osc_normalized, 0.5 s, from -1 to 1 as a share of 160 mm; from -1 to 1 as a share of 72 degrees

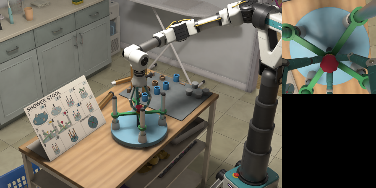R 653 -314 160, 0 -1 -100, 37 93 0, 33, tips 0 -22 198, 21 10 198, -19 13 199. Base. Camera 1615 1197 1383, -46 -71 -54, -84 54 0

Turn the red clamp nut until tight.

[-0.001, -0.002, 0.041, 0.000, 0.000, 0.094, 0.54, -0.006, -0.154, 0.041, 0.236, 0.030, 0.084, -0.169, 0.179, 0.082, 0.000, 0.000, 0.000]
